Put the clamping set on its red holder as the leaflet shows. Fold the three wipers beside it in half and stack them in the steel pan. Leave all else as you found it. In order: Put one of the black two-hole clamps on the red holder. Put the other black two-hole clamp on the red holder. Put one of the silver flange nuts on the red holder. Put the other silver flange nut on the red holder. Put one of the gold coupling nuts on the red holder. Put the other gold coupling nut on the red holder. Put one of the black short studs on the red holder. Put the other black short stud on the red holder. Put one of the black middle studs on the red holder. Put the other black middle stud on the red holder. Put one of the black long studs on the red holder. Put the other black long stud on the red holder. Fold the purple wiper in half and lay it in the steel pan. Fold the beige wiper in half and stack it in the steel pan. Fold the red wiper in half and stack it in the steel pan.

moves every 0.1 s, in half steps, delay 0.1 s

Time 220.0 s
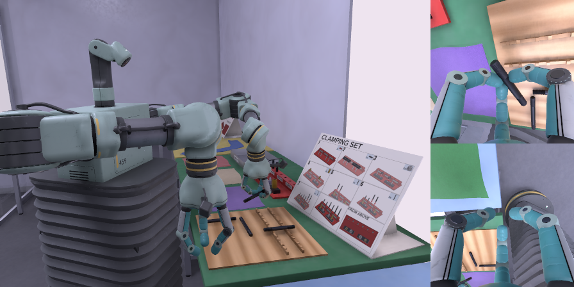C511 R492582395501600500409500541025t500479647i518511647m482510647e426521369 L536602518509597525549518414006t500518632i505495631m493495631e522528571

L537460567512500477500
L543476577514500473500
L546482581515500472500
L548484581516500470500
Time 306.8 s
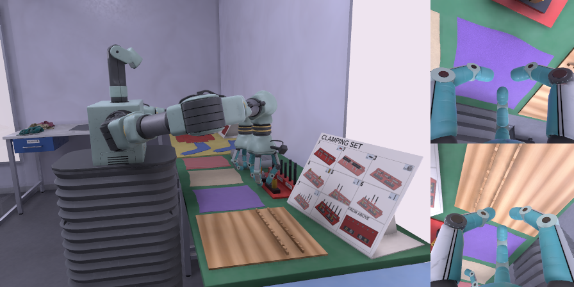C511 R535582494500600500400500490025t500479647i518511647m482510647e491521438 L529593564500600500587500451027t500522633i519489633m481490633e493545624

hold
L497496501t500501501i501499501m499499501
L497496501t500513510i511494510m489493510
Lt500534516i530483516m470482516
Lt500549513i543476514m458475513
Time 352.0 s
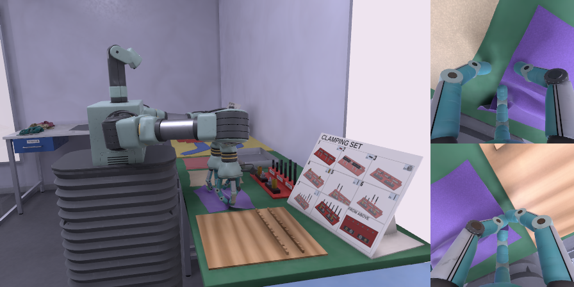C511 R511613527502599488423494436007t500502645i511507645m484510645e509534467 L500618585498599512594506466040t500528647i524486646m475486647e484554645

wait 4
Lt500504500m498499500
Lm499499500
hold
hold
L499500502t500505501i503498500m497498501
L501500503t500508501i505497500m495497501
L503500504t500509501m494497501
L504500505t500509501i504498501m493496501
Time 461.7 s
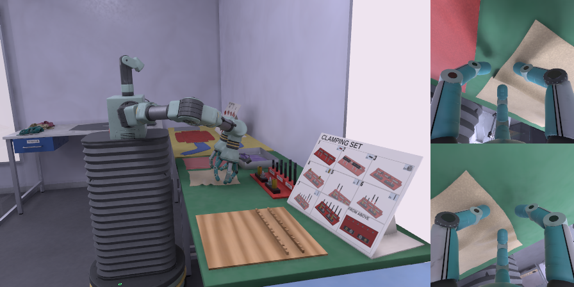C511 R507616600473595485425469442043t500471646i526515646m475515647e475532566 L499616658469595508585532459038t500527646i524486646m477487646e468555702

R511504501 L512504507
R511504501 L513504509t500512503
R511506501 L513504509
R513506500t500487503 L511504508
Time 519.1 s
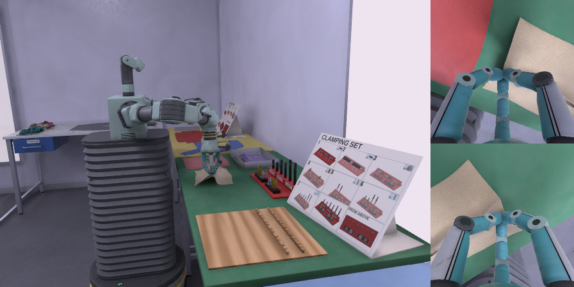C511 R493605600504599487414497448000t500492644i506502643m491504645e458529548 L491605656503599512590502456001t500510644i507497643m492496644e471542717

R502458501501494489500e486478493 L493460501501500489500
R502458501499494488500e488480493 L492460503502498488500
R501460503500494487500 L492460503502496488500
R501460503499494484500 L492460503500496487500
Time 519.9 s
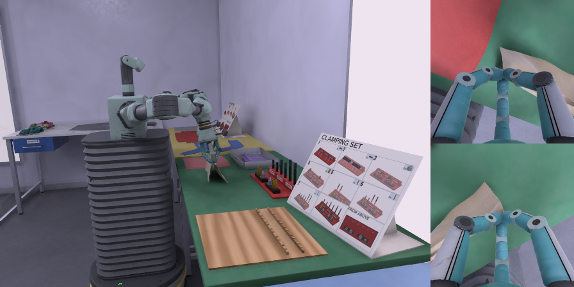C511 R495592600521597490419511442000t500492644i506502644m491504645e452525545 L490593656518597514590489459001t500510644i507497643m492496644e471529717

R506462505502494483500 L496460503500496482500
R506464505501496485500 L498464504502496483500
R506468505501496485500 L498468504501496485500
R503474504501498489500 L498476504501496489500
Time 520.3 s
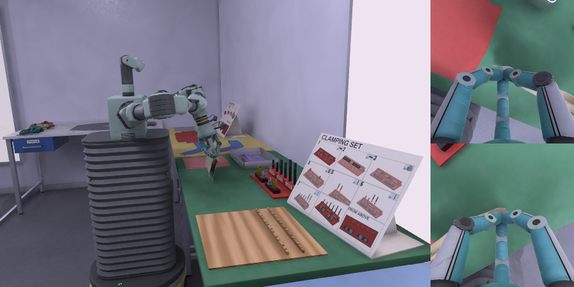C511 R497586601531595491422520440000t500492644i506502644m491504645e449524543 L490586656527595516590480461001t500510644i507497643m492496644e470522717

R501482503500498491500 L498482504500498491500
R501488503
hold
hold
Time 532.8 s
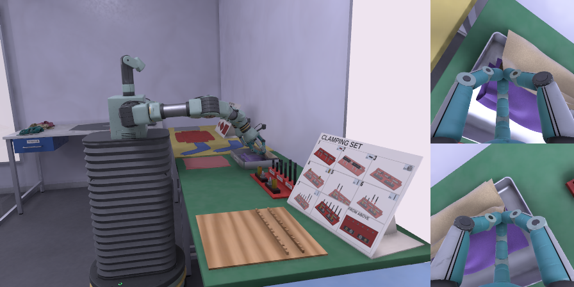C511 R562601671557582498436544437000t500492644i507502644m492503645e490533615 L552602725553582522583457464001t500510644i507497643m492496644e465551757

R473512495495500518500 L473512495497500519500
R475512496495500518500 L471512494497500519500
R475512496496500520500 L473510495497500519500
R475512496496502520500 L473510495496498520500
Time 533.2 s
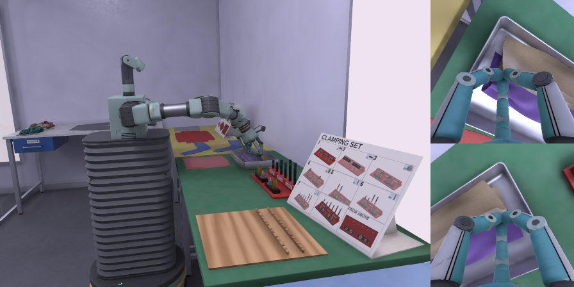C511 R558604670550587496432536436000t500492644i507502644m492503645e490533615 L548604725544587521587464465001t500510644i507497643m492496644e466551756

R473512495495502522500 L475510496496498520500
R473512495495500522500 L473512495497500523500
R475512496496500525500 L475512496496500525500
R475512496496500525500 L473512495498500526500
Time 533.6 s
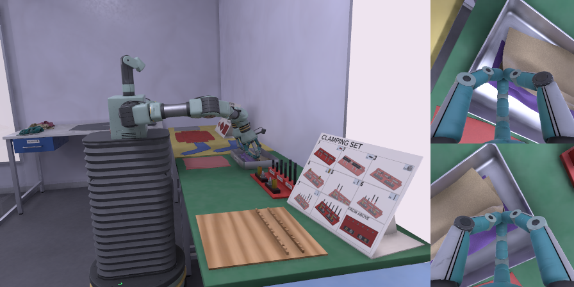C511 R554606669538592494428526436000t500492644i507502644m492503645e491533618 L544607724533592519591474466001t500510644i507497643m492496644e466550754

R475512496495500527500 L474512493496500525500
R475514496493500526500 L475512496496500525500
R475514496494500524500 L475512496496500525500
R476514499495500522500 L477512497497500523500
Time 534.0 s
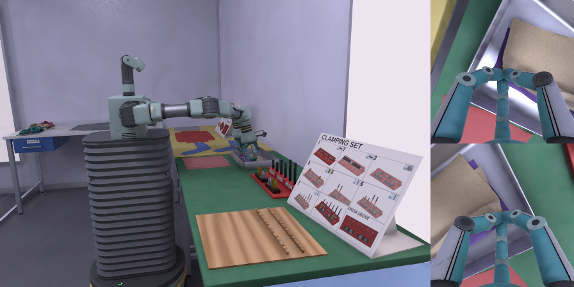C511 R549610668522597490425511435000t500492644i507502644m492503645e491534621 L539610723517597516594489467001t500510644i507497643m492496644e467550750

R479510498495502518500 L479510498499500520500t500492496
R483506498497502514500 L483508498499500515500
R488502498497500510500 L488504498499500511500
R492500498 L491500500
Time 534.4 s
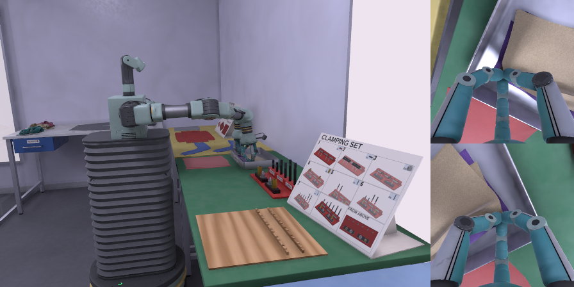C511 R546612668511599488423501436000t500492644i507502644m492503645e490536626 L536612722506599515594499467001t500510644i506497643m492496643e469551746

hold
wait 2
Rt500508496i488495493m514493491 Lt500493497i491504495m510505494
Rt500500499i496500497m505498496 Lt500500499i498500499m503501498
Rt500492501i506506501m496504500 Lt500507502i507495503m494496502
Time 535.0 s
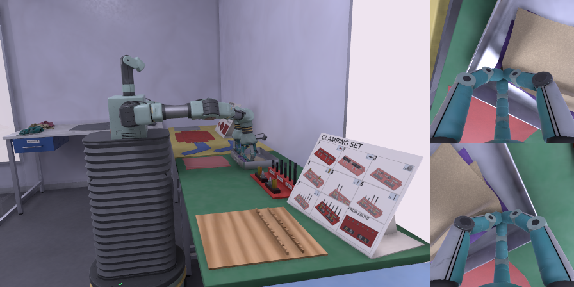C511 R545612668510599487424499435000t500492644i507502644m492503645e490536627 L535612722504599515594501467001t500510644i507497643m492496643e469551745

Rt500489502i510508502m492506501 Lt500509503i510494504m491495503
Rt500489503i511509503m491507502 Lt500509503i510493504m491494504
Rt500495501i507505502m494504501 Lt500504501i506496502m495497502
Ri502501501
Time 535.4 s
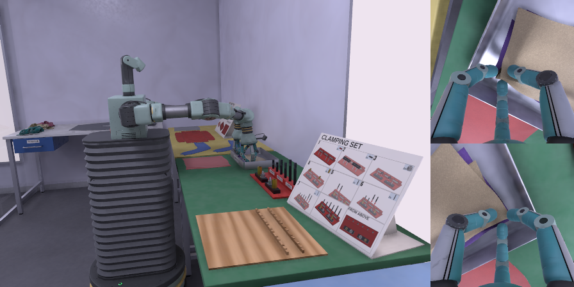C511 R545612668510599487424499435020t500481646i516509646m485509646e490537627 L535612722504599515594501467020t500519647i515491647m484491647e469551745

hold
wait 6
R496492498 L496492500
R496486498 L496486500
R496476498 L496476500
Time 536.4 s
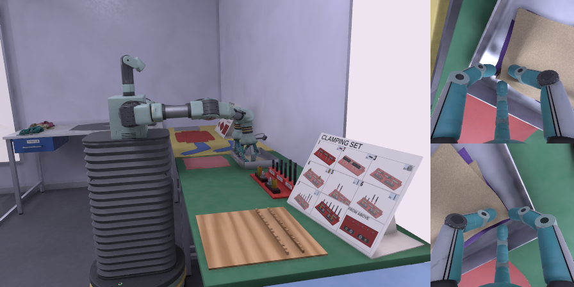C511 R545612668510599487424499435022t500481646i516509647m483510646e490536627 L535612722504599515594501467022t500519646i517490647m484491647e469551745

R496470500 L496470500
R496464500 L496464500501500498500
R496462500499500497500 L496462500502500496500
R496462498501500494500 L497460501501500494500
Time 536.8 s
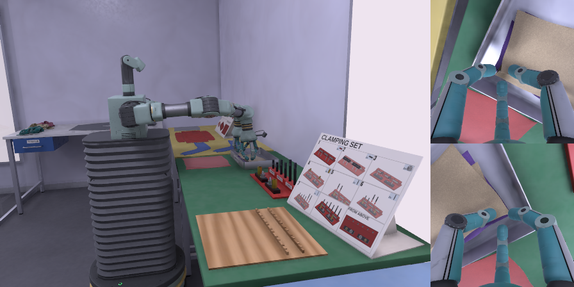C511 R545607668510599487424500435022t500481646i516509647m483510646e490534626 L535608722505599515594500467022t500519646i517490647m484491647e469549745

R498460499503500490500 L497460501502500492500
R499460497502502488500 L496460503501500489500
R499460497502500488500 L497460501502500488500
R498460499502500488500 L497460501503500486500
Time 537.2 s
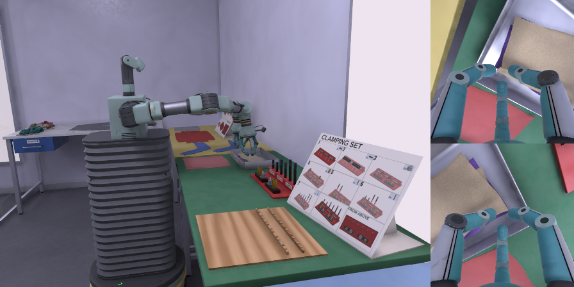C511 R546601668516598488424504436022t500481646i516509647m483510646e490529623 L535601723510598516594496467022t500519646i517490647m484491647e468545748

R496462498502500488500 L497460501503500486500
R496464498502500488500 L497464501502500488500
R496470498502500488500 L497468501501500489500
R498474499 L497476501502500492500
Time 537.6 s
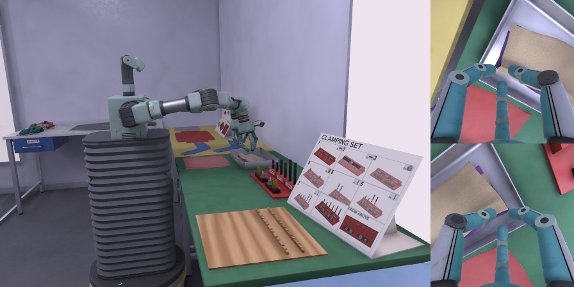C511 R546595668523597489424511435022t500481646i516509647m483510646e489524619 L536595723518597517594489467022t500519646i517490647m484491647e467542752

R498482499501500494500 L497482501501500494500
L497488501
R498494499
hold
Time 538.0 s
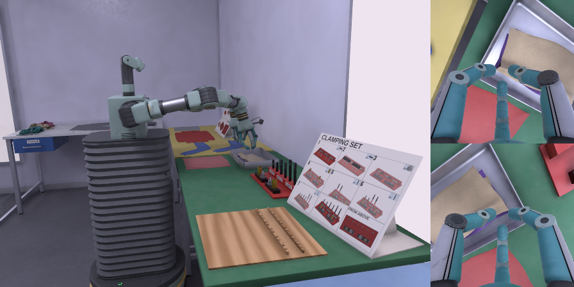C511 R546592668526596490425514436022t500481646i516509647m483510646e489522617 L536593723521596518593486467022t500519646i517490647m484491647e467541754

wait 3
R497498494500502500500 L498498495 B500500502
R497498485 L502498488500502500500 B500500505
R496498473500504500500 L506498476500504500500 B500500510
R496496464500506500500 L507496465500506500500 B500500513
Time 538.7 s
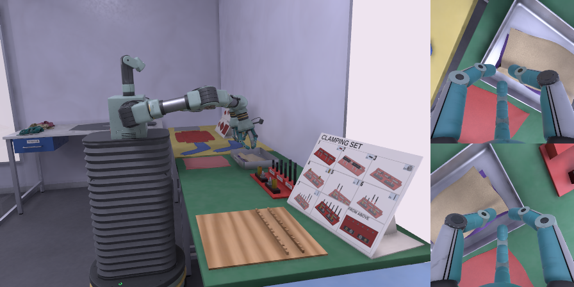C511 R546592668526596490425514436022t500481646i516509647m483510646e489522618 L536592723521596518593486467022t500519646i517490647m484491647e466541754

R495496454500508500500 L510496455500508500500 B500500517
R496496448500510500500 L511496449500510500500 B500500519
R495498441500510500500 L514498444500510500500 B500500521
R496498439500510500500 L515498442501512498500 B500500522
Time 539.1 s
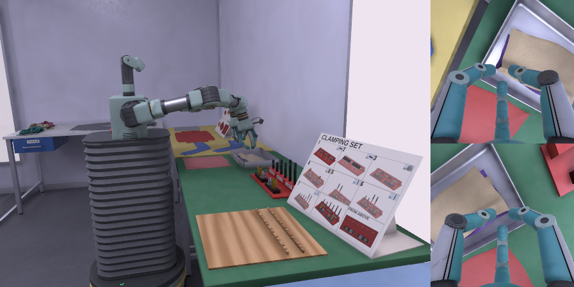C511 R546592668526596490425514435022t500481646i516509647m483510646e491521616 L536592724520596518594486467022t500519646i517490647m484491647e465541752

R495498436500510500500 L516498440501512498500e516498440 B500500523
R494498438500512500500 L515496442501512498500 B500500522
R495498441500512500500 L513496446500510500500 B500500521
R494496447500510500500 L513496450498508499500 B500500519
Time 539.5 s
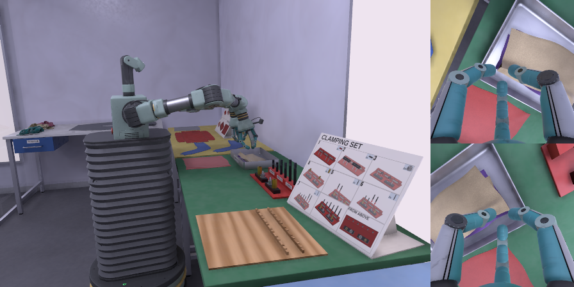C511 R546592668526596491425514435022t500481646i516509647m483510646e494521615 L536593724521596518593486467022t500519646i517490647m484491647e462540748

R496496455500508500500 L511496458498508499500 B500500516
R496496464500506500500 L507498465 B500500512
R496496473 L504496475500506500500 B500500509
R497496485500502500500 L501498485 B500500505
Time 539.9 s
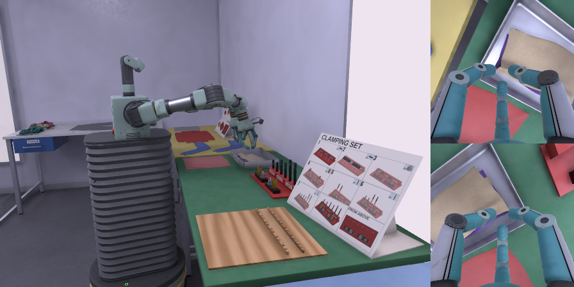C511 R546592668526596491425514436022t500481646i516509647m483510646e496520613 L536592723521596518593486467022t500519646i517490647m484491647e460540744

R497498494
hold
hold
hold
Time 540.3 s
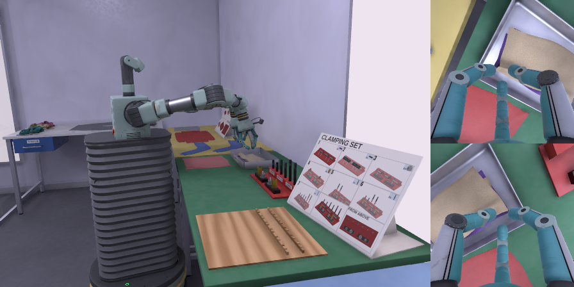C511 R546592667526596491425514436022t500481646i516509647m483510646e497520612 L536593723520596518593486466022t500519646i517490647m484491647e460540743

R499498502502506501500t500495501i505503500m496502501
R501500503504512502500t500488501i510506500m490506501
R504502505507522504500
R508506506508528506500t500493500i507504500m493504500
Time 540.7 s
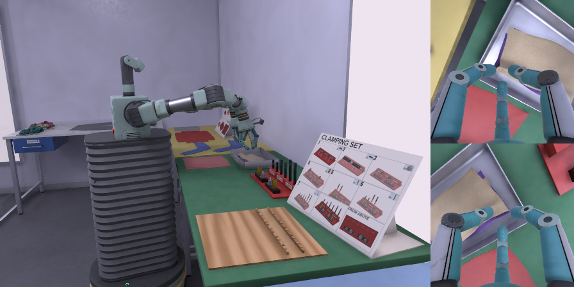C511 R546593667525596491423514438030t500476647i520511647m480512647e497520613 L536593722521596518593486466022t500519646i517490647m484491647e460540743

R511506508510534507500
R511508508511536508500
R511508508511538508500
R512508507511538508500
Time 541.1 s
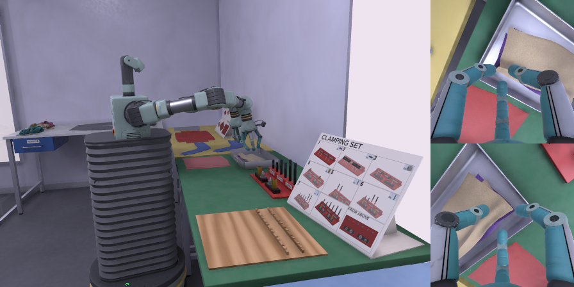C511 R548594668520598492412514454045t500470647i526515647m474515647e497523616 L536593722521596518593486466022t500519646i517490647m484491647e460540743

R512508507511538508500
R512508507511538508500
R511508508511540508500
R511508508511540508500
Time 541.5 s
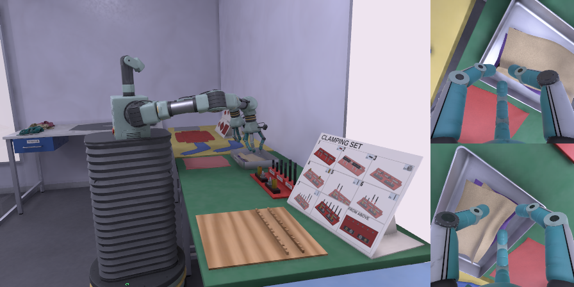C511 R551596670513599495404511476045t500470647i527515647m473516647e498527619 L536593722521596518593486466022t500519646i517490647m484491647e460540743

R510510507511540508500
R511508508512538507500
R511508506512538507500
R511508506511538508500
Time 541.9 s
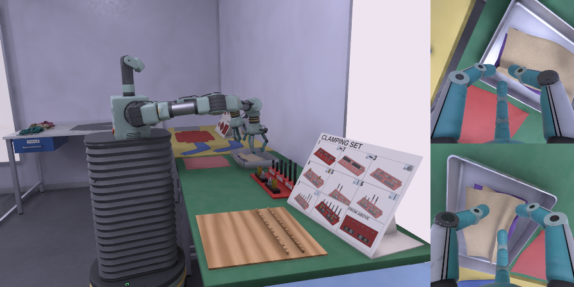C511 R554598671506600500400506503045t500470647i527515647m473516647e499530622 L536593723521596518593486466022t500519646i517490647m484491647e460540743

R511508506511540508500
R510510507511540508500
R511510508511538508500
R511516506511536508500
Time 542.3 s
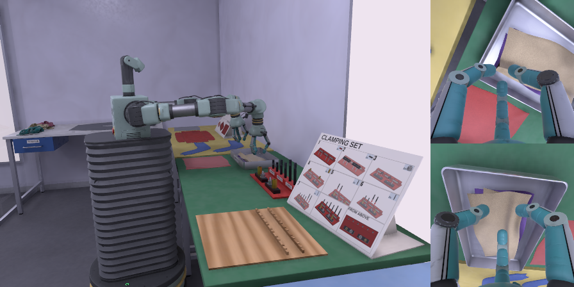C511 R556600672502600506404500526045t500470647i527515647m473516647e499534624 L536593722521596518593486466022t500519646i517490647m484491647e460540743

R509528505508530511500
R505540503505524512500
R501546503503514511500
R499542502502506510500
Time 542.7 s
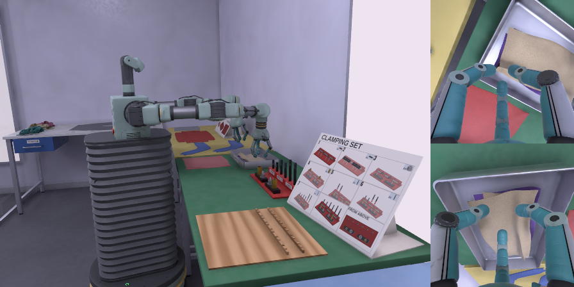C511 R558605673497599511409493541045t500470647i527515647m473516647e499539630 L536592722521596518593486466022t500519646i517490647m484491647e460540743

R497532501501502507500
R493522501e478542594
Re484526561
R488502498
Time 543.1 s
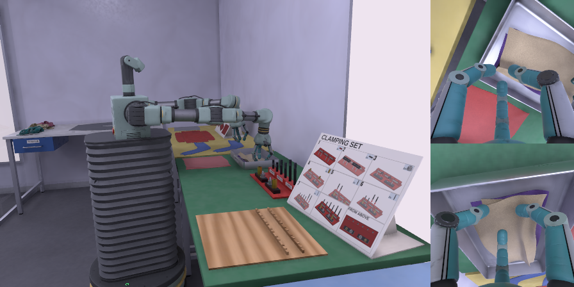C511 R559612674492599512411487544045t500470647i527515647m473516647e497546644 L536593723521596518593486466022t500519646i517490647m484491647e460540743

hold
hold
hold
hold
hold
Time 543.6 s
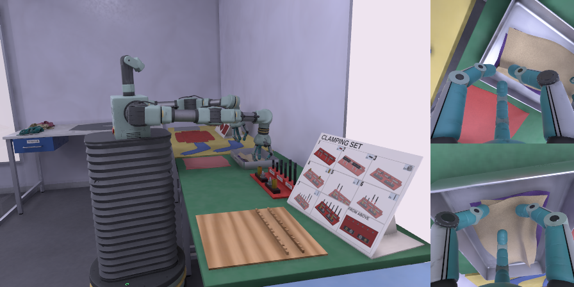C511 R559613674492599512411488544045t500470647i527515647m473516647e495548648 L536593723521596518593486466022t500519646i517490647m484491647e460540743

R488494498500500500500
hold
hold
R488496496
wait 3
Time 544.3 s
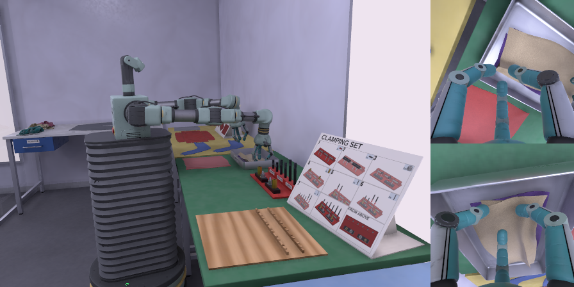C511 R559612674492599512411487544045t500470647i527515647m473516647e495547647 L536593723521596518593486466022t500519646i517490647m484491647e460540743

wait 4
R488500498e505498473
R485502499501500498500e513494446
R484504496504500497500
R483500498
R484502496505500498500
